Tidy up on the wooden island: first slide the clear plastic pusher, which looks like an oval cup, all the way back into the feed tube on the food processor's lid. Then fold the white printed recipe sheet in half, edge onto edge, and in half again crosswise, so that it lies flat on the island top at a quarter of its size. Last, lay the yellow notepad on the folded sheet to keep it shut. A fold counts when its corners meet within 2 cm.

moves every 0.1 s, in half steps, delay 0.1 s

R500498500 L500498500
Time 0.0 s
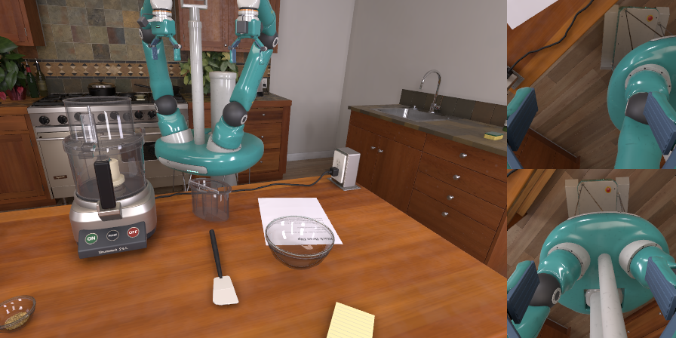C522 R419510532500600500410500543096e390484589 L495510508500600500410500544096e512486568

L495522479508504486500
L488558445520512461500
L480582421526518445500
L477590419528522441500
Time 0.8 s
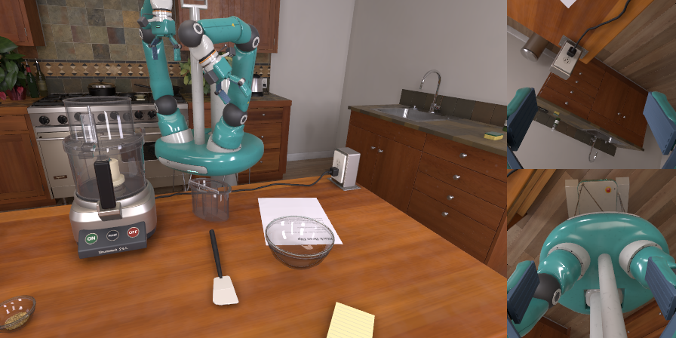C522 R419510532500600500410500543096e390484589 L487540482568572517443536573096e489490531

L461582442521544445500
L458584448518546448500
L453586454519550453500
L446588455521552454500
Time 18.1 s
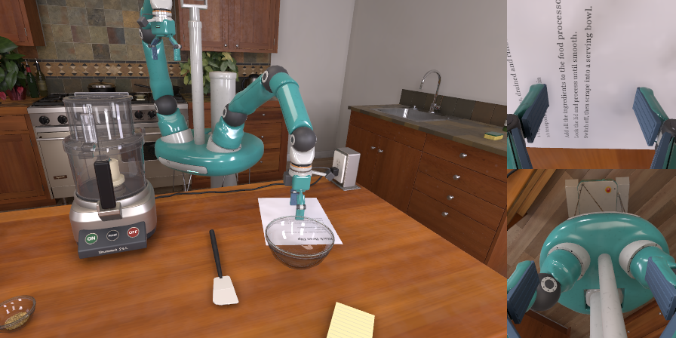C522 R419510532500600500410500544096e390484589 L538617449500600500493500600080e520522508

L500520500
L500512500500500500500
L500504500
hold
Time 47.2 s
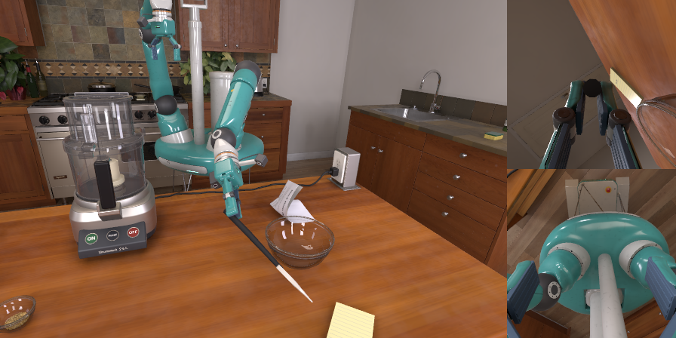C522 R419510532500600500410500544096e390484589 L495584390518545413526583549011e496519501

L545466457484476556500
L547468459484476556500
L550468461482476557500
L551470466482478557500
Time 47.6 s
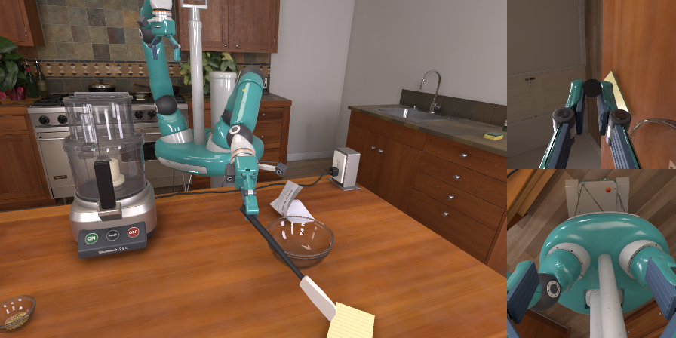C522 R419510532500600500410500544096e390484589 L505577381515542411479590539011e500523499

L553472467484480556500
L553472470484480559500
L553474473484482559500
L552478477485484554500
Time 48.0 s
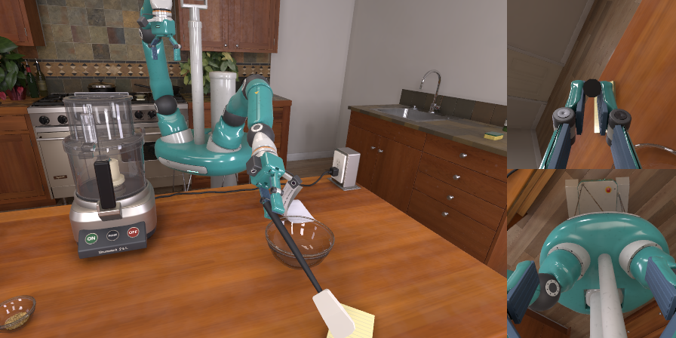C522 R419510532500600500410500544096e390484589 L517572374510537408437574523011e504530496

L549482483486484550500
L550482484486484553500
L553486487488486557500
L558492491488486560500
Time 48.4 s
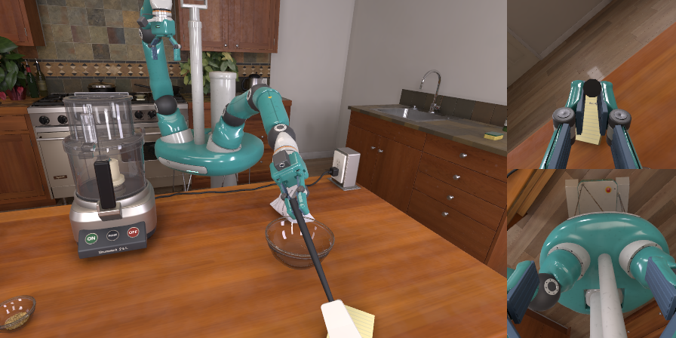C522 R419510532500600500410500544096e390484589 L526570371507533406413548510011e508535495

L559494495490486561500
L552496499491490554500
L538498503493492543500
L523500502495494526500
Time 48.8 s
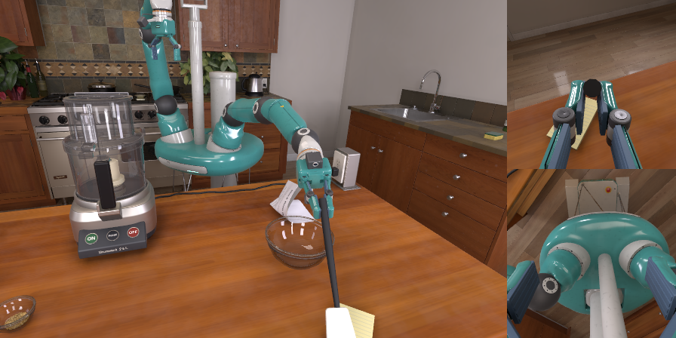C522 R419510532500600500410500544096e390484589 L539570371502528404400504500011e514547494

L510498501
hold
hold
L500498500
L501512499499500501500
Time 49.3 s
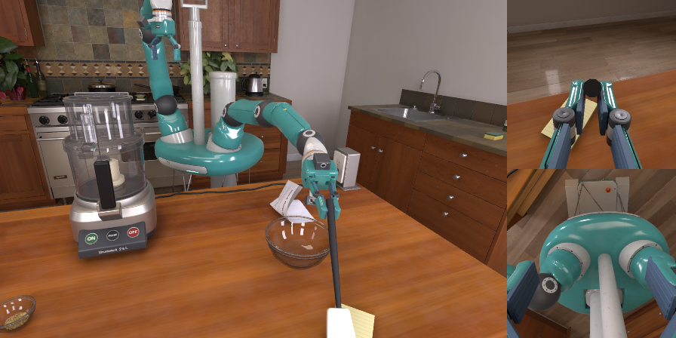C522 R419510532500600500410500544096e390484589 L540570371502528404400500498011e514548494

L501528496
L501534496
L503528497
L503522500
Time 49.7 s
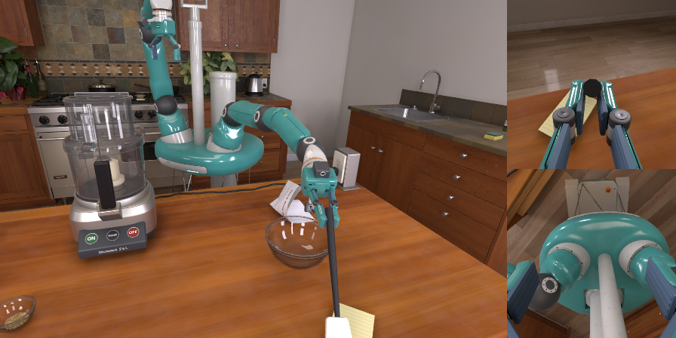C522 R419510532500600500410500544096e390484589 L540576370502527404400500498011e514554493

L500516500
L500516500
L501514501
L507508510
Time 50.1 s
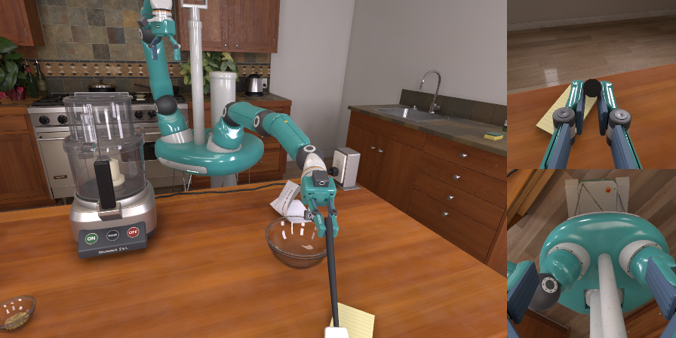C522 R419510532500600500410500544096e390484589 L540580370502527404400499498011e514557493

L514504521501502499500
L522498532503504500500
L525498537503506500500
L531498546501508499500
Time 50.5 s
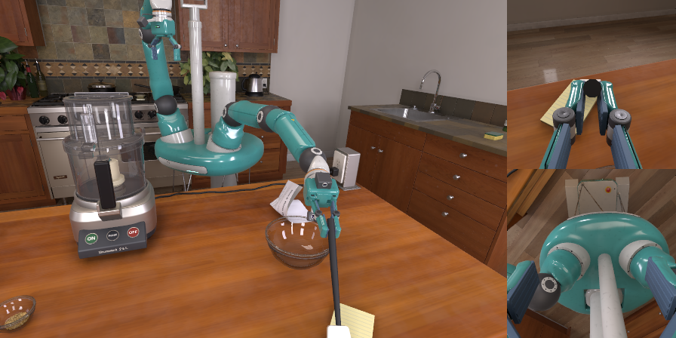C522 R419510532500600500410500544096e390484589 L544581374499527404400499500011e519549496

L536498552500510500500
L540496559501510501500
L543498562503510500500
L545498561501512499500
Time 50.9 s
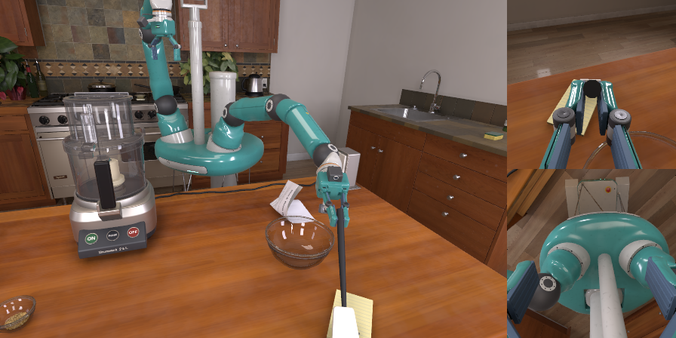C522 R419510532500600500410500544096e390484589 L552581386492527404400499508011e527541503

L543500559501512499500
L538500559501508499500
L530498558500504500500
L525496559501502501500
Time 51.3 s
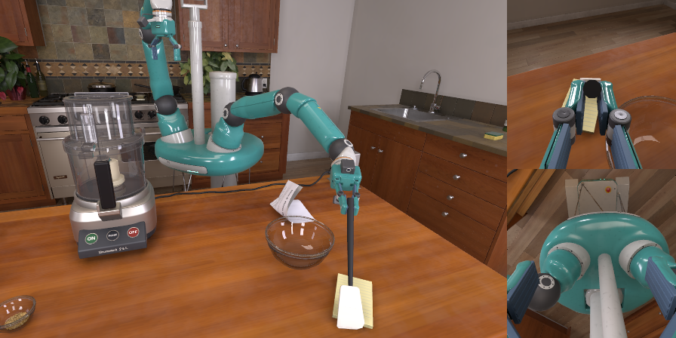C522 R419510532500600500410500544096e390484589 L561582399486527405401500515011e533536510

L522496561503500500500
L519496562
L518494560503500500500
L516492559506498500500
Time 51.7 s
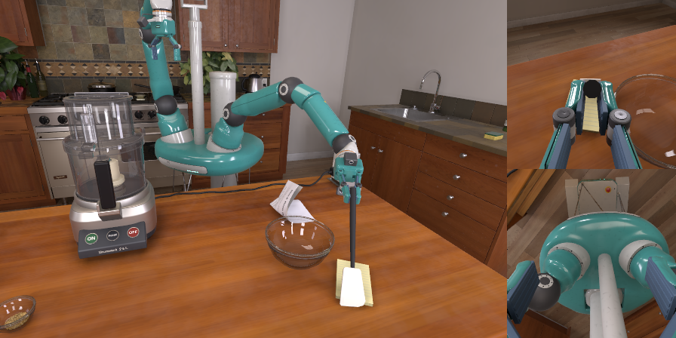C522 R419510532500600500410500544096e390484589 L565581411486528405401500515011e535530516

L515492557
L512494558504498498500
L509494558504498498500
L504492558506496500500
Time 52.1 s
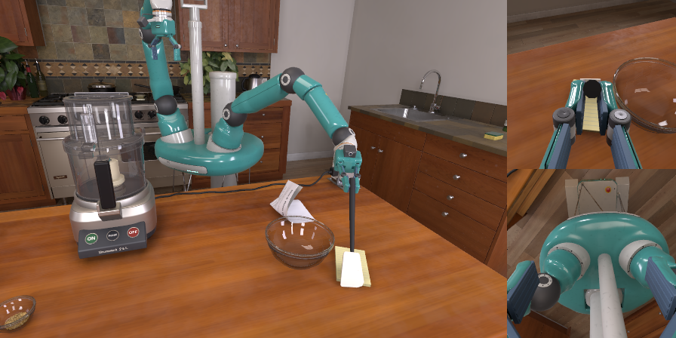C522 R419510532500600500410500544096e390484589 L568580423487530405401500513011e536522523

L497492560506492500500
L491490560506490500500
L489490558506488500500
L488492549506488500500
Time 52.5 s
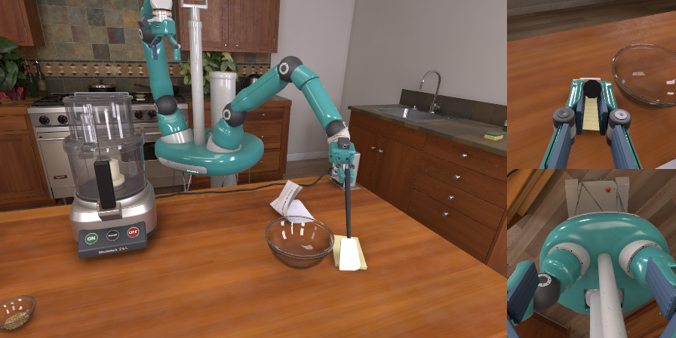C522 R419510532500600500410500544096e390484589 L568579438494534406400500506011e533510532

L487494540506490500500
L490494529506492500500
L492490520504494501500
L496472502
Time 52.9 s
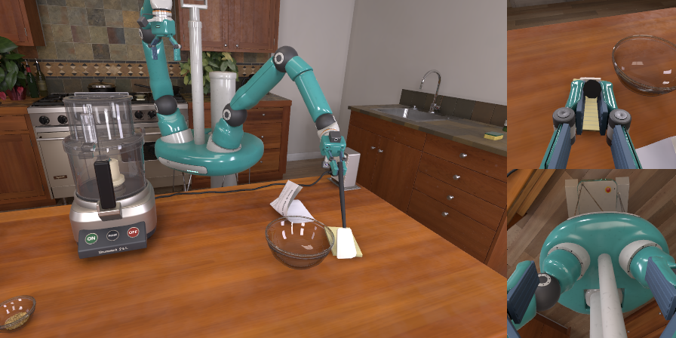C522 R419510532500600500410500544096e390484589 L565577446501537407400500498011e529504536

L498452487
L501440479
L501442482
L501464490
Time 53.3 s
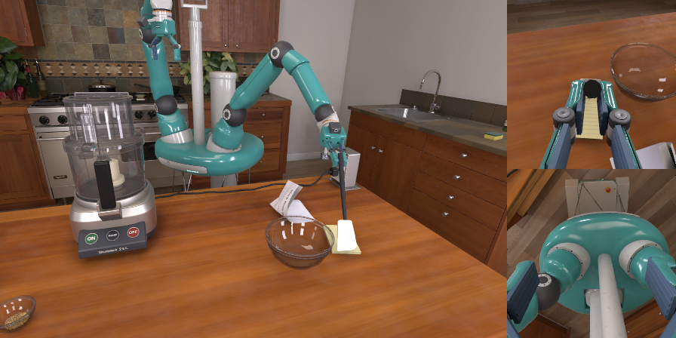C522 R419510532500600500410500544096e390484589 L565569444502538407400500498011e526501538

hold
hold
L500498500
hold
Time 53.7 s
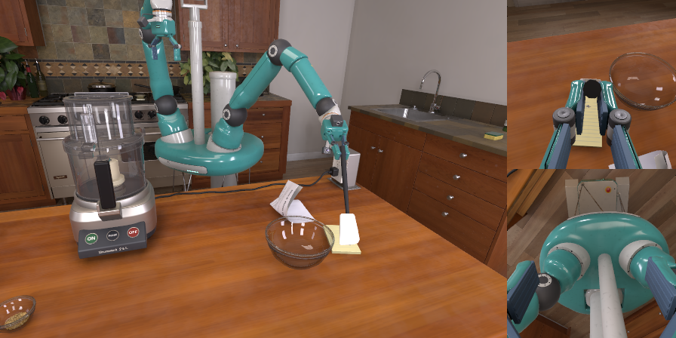C522 R419510532500600500410500544096e390484589 L565565443502538407400499498011e525500539

hold
L477474501502510474500
L455452502507520452500
L445444506509524443500
L444452508511526442500
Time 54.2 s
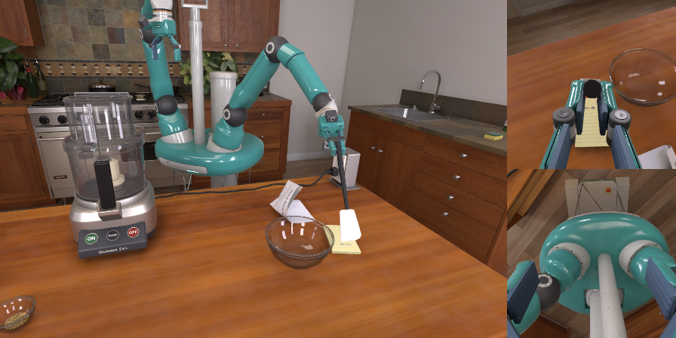C522 R420510532500600500410500543096e390484589 L560560442502540408402518505011e521496541

L447464508512526443500
L445474506511526444500
L444482505512526446500
L445490503514526444500
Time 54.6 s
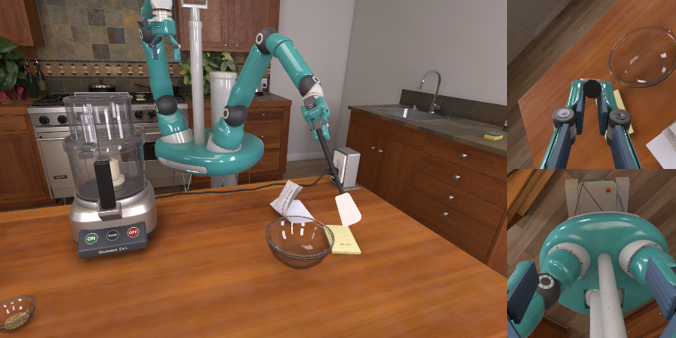C522 R419510532500600500410500544096e390484589 L546552444504547412425560529011e511488550

L443500499515528446500
L442512495516530447500
L436522487518530446500
L429534480518530446500
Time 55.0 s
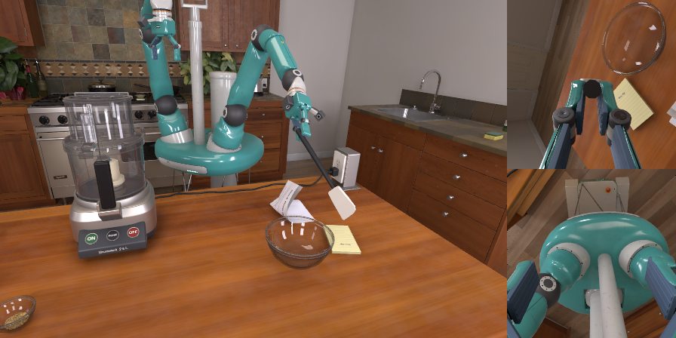C522 R419510532500600500410500544096e390484589 L533553444508556417464579550011e509487552

L423542472515532446500
L419546466514532447500
L422544463509532446500
L425542463506534446500
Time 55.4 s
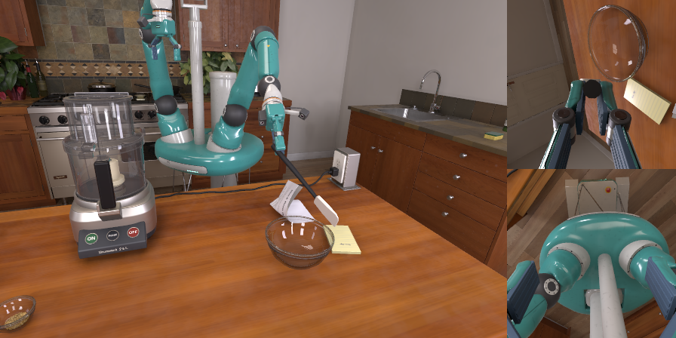C522 R419510532500600500410500544096e390484589 L516564437514561422511578562011e508490542

L428544463507534449500
L431546463505532447500
L431548466505532447500
L432550470505534447500
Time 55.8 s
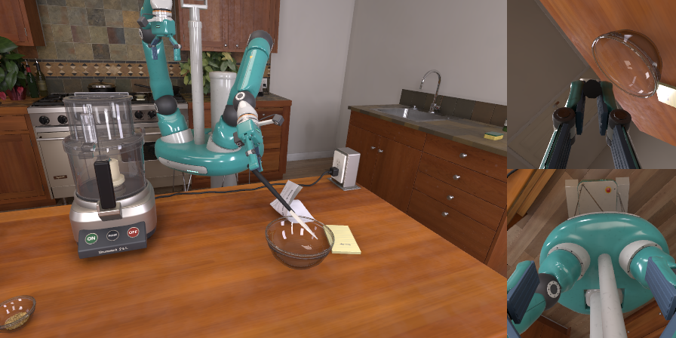C522 R419510532500600500410500544096e390484589 L502573430518558421551563558011e505494531

L434552474505534447500
L434556477504534446500
L434560480504532446500
L436562484505530450500
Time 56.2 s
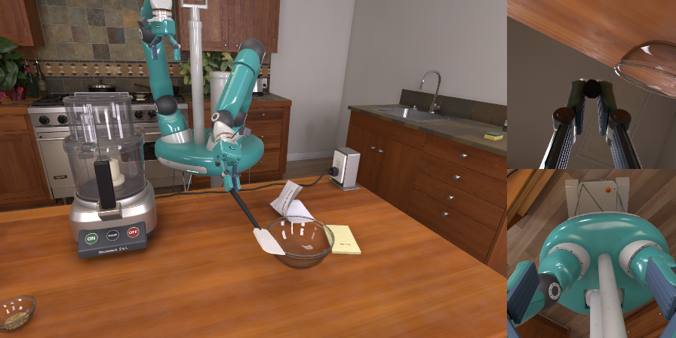C522 R419510532500600500410500544096e390484589 L485587423520553418587528540011e495505512

L449552491506526459500
L466542496503518470500
L482544499501510484500
L496556502
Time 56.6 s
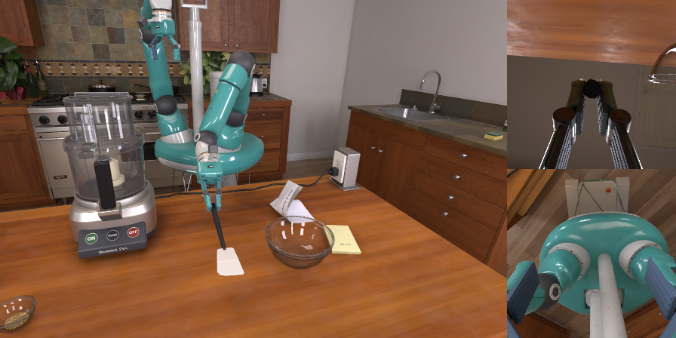C522 R419510532500600500410500544096e390484589 L476598420521550416597502526011e489511505

L501558501
L501554501
L501544501
L501534501
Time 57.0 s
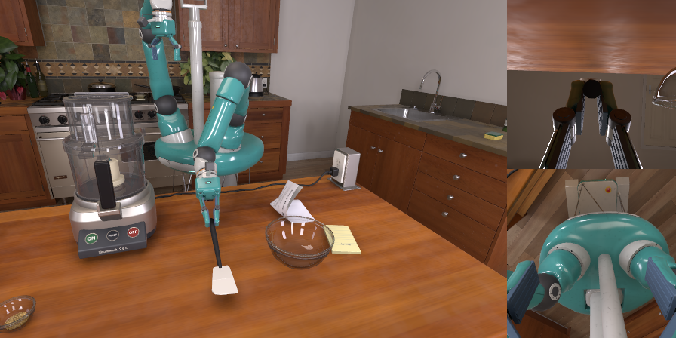C522 R419510532500600500410500544096e390484589 L475612421521550416597500524011e488522497

L500526503
L500520503
L501510501
hold
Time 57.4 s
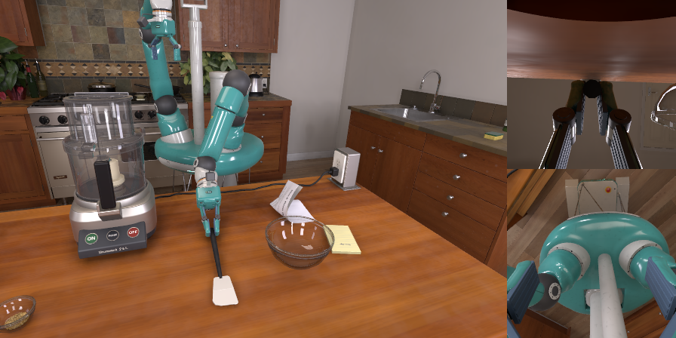C522 R419510532500600500410500544096e390484589 L475617421521550416597500524011e487525495

hold
L500498500
L500498500503498500534
hold
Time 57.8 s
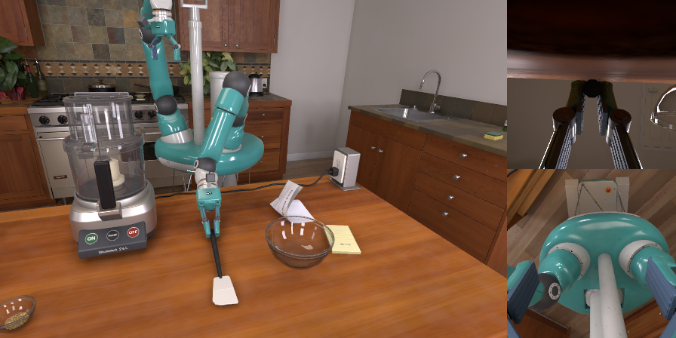C522 R419510532500600500410500544096e390484589 L475618421521550416597500524011e487526495

hold
L501498501500500500500
hold
hold
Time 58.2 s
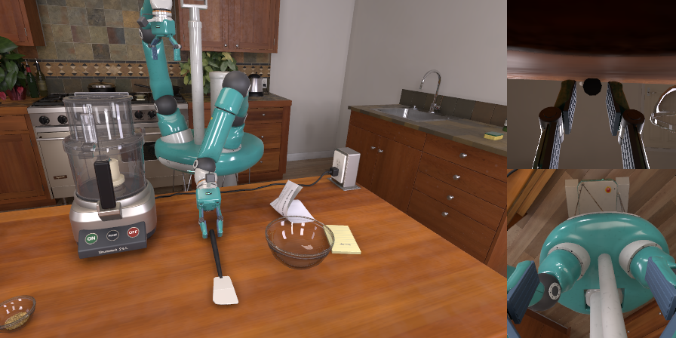C522 R419510532500600500410500544096e390484589 L475618421521550416597500525036e487526495

hold
hold
L500494500
L500476500
L500456500
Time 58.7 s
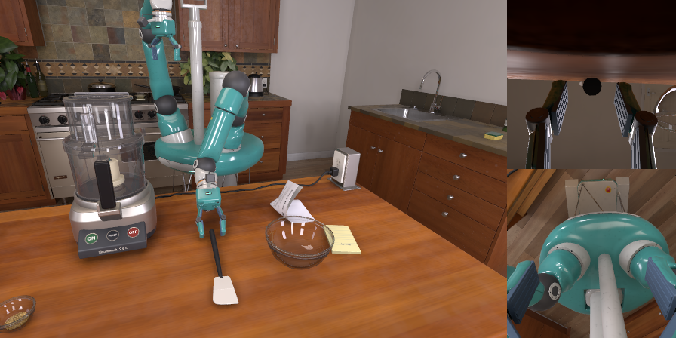C522 R419510532500600500410500544096e390484589 L475618421521550416597500525045e487525495

L501448501501500501500
L507450501503494503505
L539456496499474513500
L575464490497454524511
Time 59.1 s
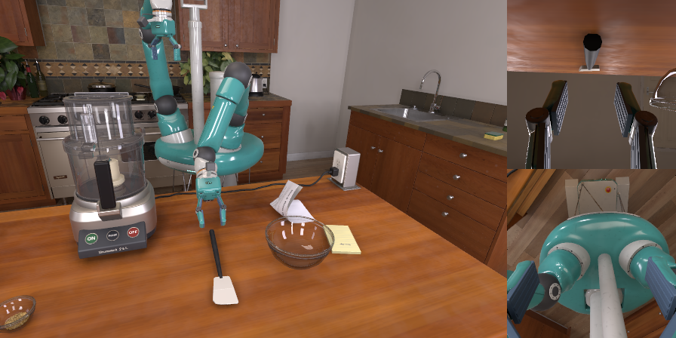C522 R419510532500600500410500544096e390484589 L477607420524551418596502529046e489517501

L592468492495444531500
L593468497494440533507
L591468499491440530500
L591468502491440530506
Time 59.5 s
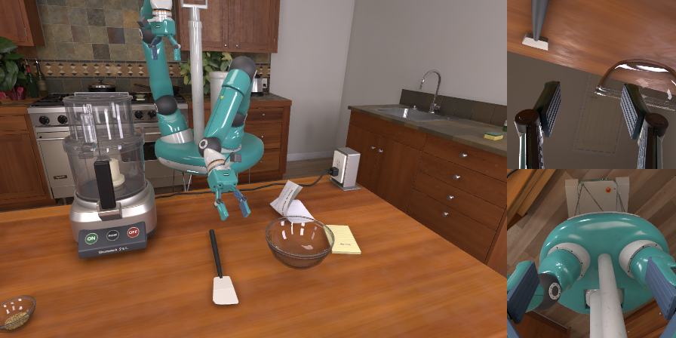C522 R419510532500600500410500544096e390484589 L494601419542556428577521561062e492514503

L591470505491440530500
L589470507490442529506
L588470511490442529500
L590470512491440530507
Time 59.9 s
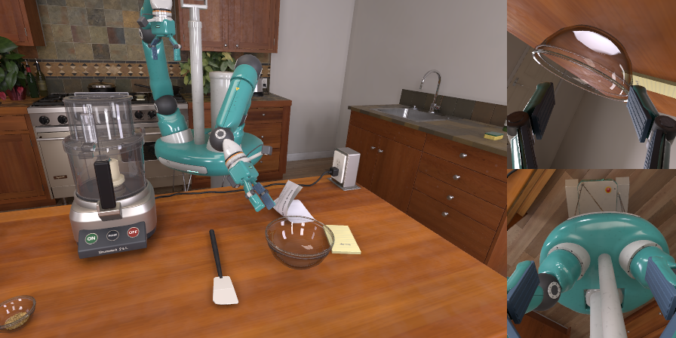C522 R419510532500600500410500544096e390484589 L516594420558563449530542586074e498513505

L588472514491440533500
L587472515490442534507
L584478515490444537500
L576486516490446540507
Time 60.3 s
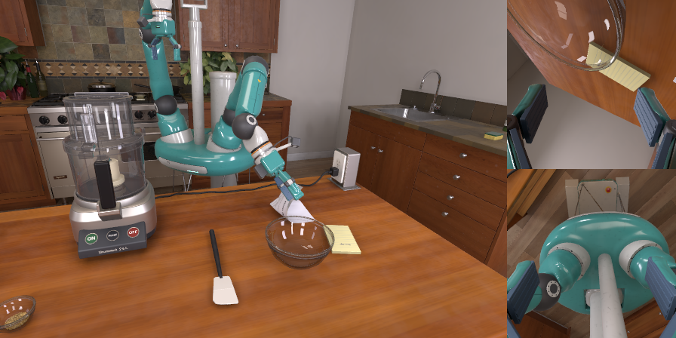C522 R419510532500600500410500544096e390484589 L536588423558576470479549584086e505515506

L564498513489448541500
L554510509485450543506
L548522507483452544500
L544530503482454546500
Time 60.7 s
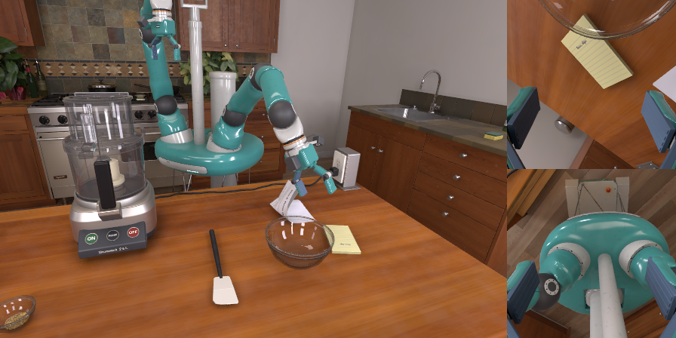C522 R419510532500600500410500544096e390484589 L550589425540590482434542562096e513522504

L541536500480454545500
L541542500480452545500
L541548500480452545500
L541552500480454542500
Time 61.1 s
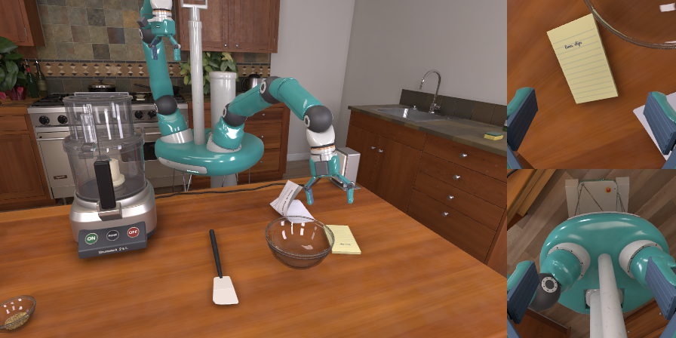C522 R419510532500600500410500544096e390484589 L558597425518596479408524532096e520531503

L535544500484464532500
L526530502490474523500
L513514504493486513500
hold
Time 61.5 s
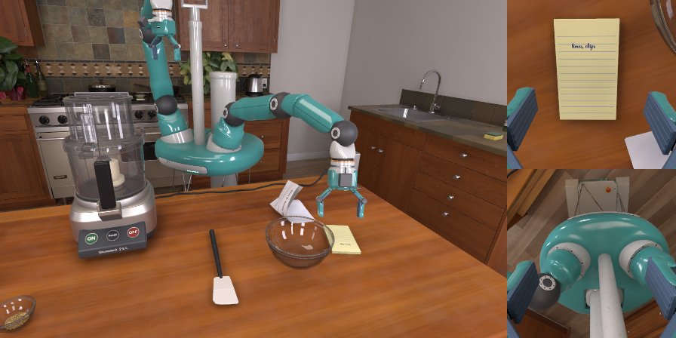C522 R419510532500600500410500544096e390484589 L566607425499596471400500502096e529544503

hold
hold
hold
hold
L500498500
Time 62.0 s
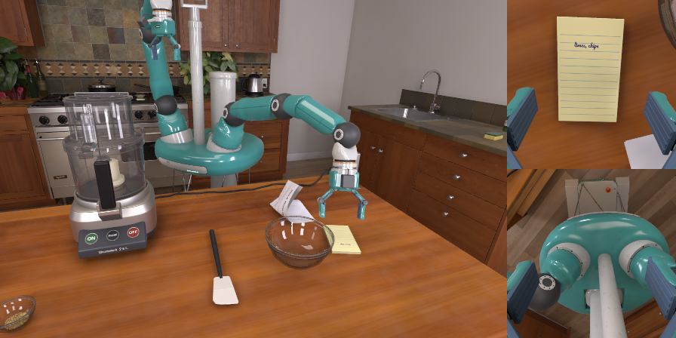C522 R419510532500600500410500544096e390484589 L566607425499595470400499502096e529543504

hold
hold
L500520500
L501540499501500499500
L503544500
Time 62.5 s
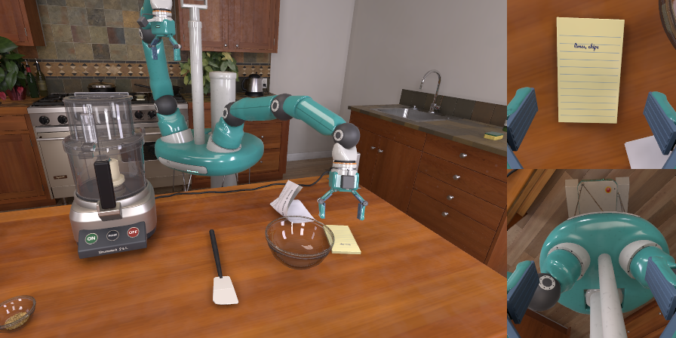C522 R419510532500600500410500544096e390484589 L566610425499595470400499502096e529546503

L503538500
L503530500
L500524500
L500510500
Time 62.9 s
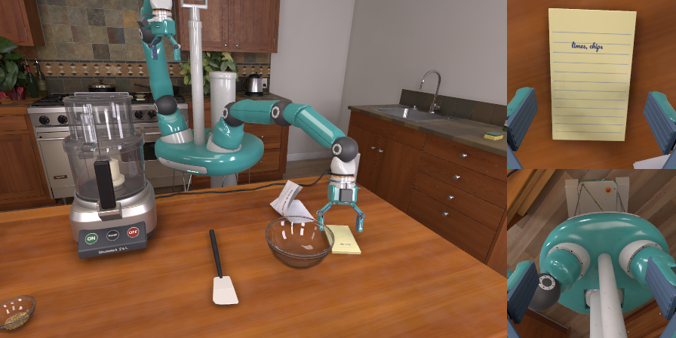C522 R419510532500600500410500544096e390484589 L566618425499596471400500502096e529550502

hold
hold
L500498500500500500473
hold
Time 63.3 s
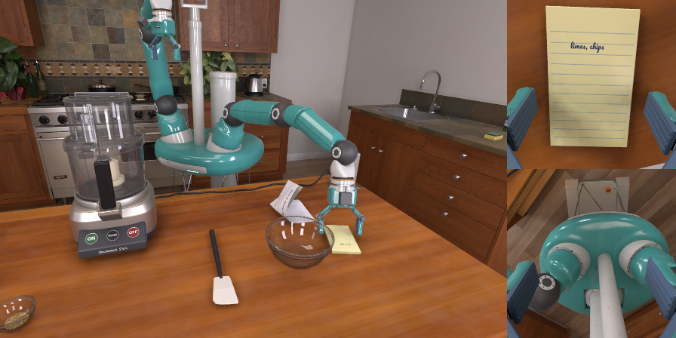C522 R419510532500600500410500544096e390484589 L566620425500596470400500502096e529550502

hold
hold
hold
hold
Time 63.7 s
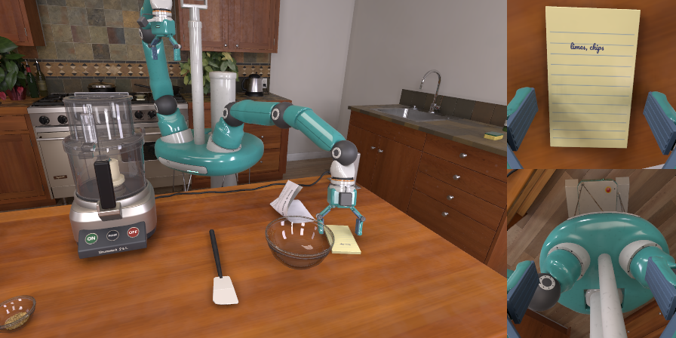C522 R419510532500600500410500544096e390484589 L566620425500596470400500502093e529551502

hold
hold
hold
hold
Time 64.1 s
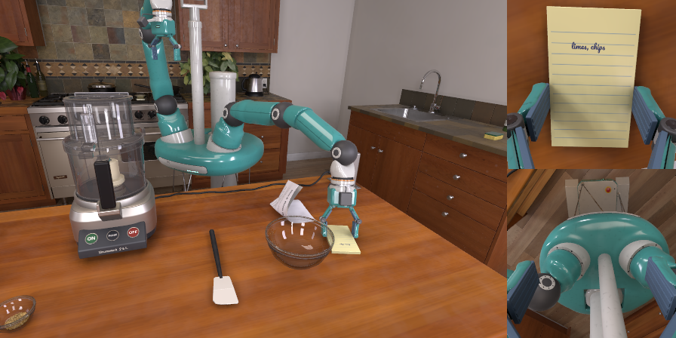C522 R419510532500600500410500544096e390484589 L566620425500596470400500502075e529551502

L500498503500500500493
L500498503500500500504
hold
L500498500
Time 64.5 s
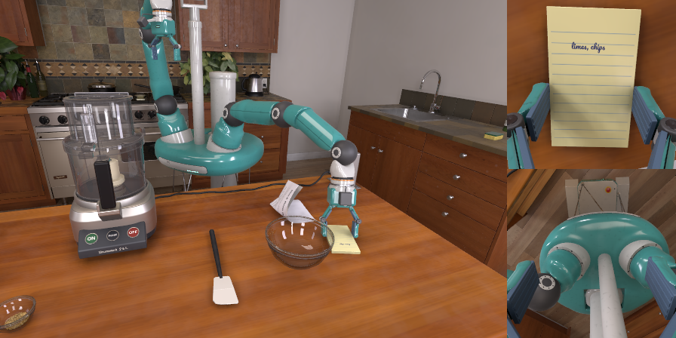C522 R419510532500600500410500544096e390484589 L566620425500596470400500502075e529550502

hold
hold
hold
L499462501
L497426506
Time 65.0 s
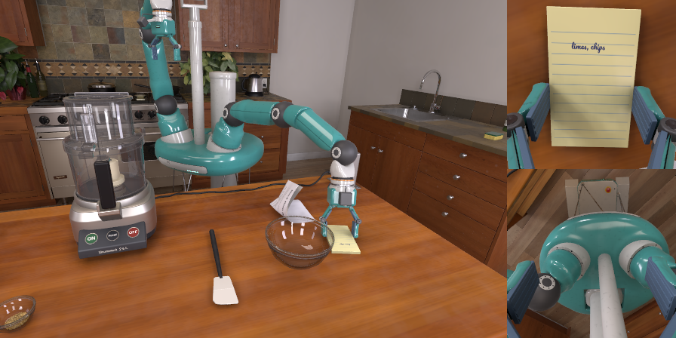C522 R419510532500600500410500544096e390484589 L566617425499596471400500502075e529548502

L496408507
L495412509
L492420509
L484430515501496501500
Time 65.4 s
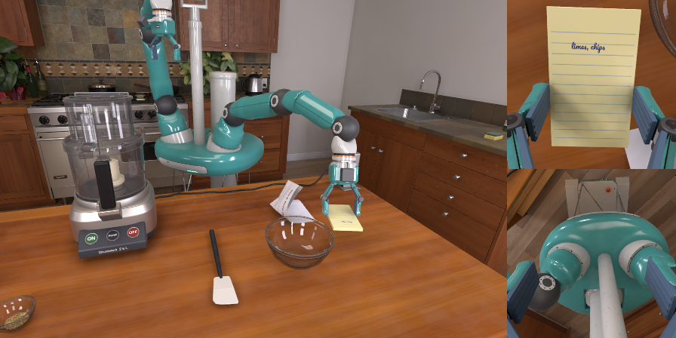C522 R419510532500600500410500544096e390484589 L565600426500595470400500502075e528540504

L467444521501492501500
L452458532500490500500
L438476541500488500500
L425486545500484500500
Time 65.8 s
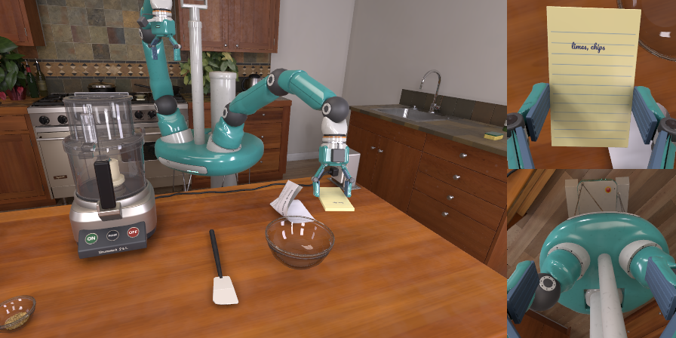C522 R419510532500600500410500544096e390484589 L555590433502595470400500494075e523518513

L417494551501482501500
L413496553501482501500
L413498553501482501500
L413500553501482501500
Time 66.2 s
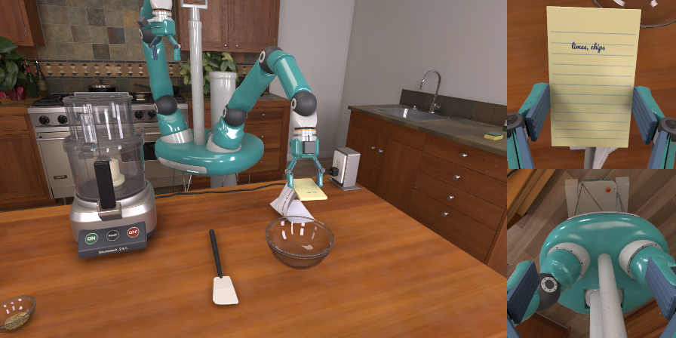C522 R419510532500600500410500544096e390484589 L539589442506595471402500482075e517506521

L416502553501482501500
L421504550501482501500
L435512541501484501500
L453522533501488501500
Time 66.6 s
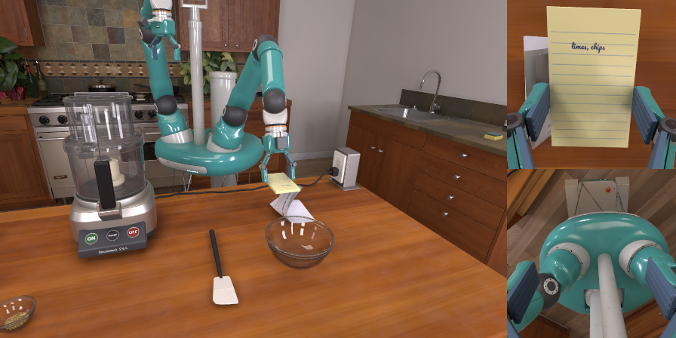C522 R419510532500600500410500544096e390484589 L519591454510596472405500468075e510496531

L481534523
L508538515501496501500
L532534516
L547530519500500500500
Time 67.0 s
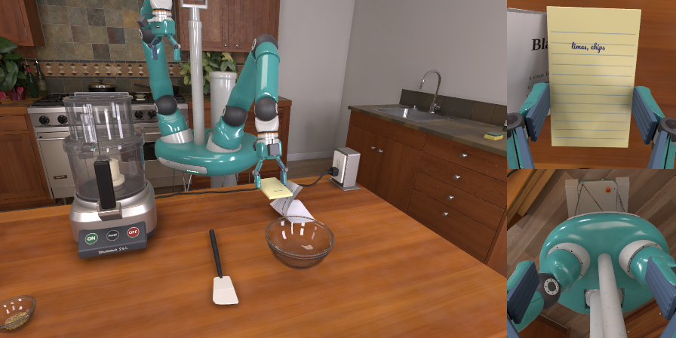C522 R419510532500600500410500544096e390484589 L519599458510596473407500464075e511497529

L552530521
L550534519
L544540517
L536546514
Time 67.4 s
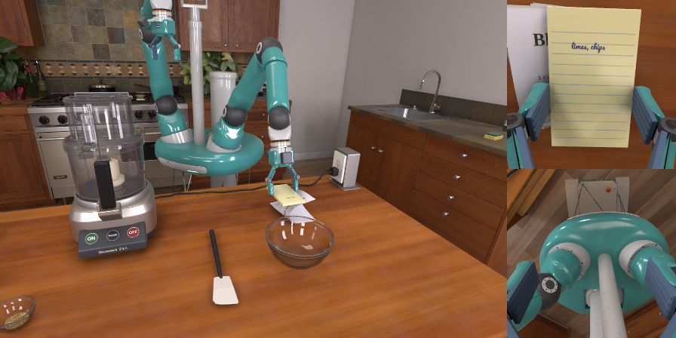C522 R419510532500600500410500544096e390484589 L530607462510596473407500465075e516500528

L526546510
L519544509
L512538505
L506528503
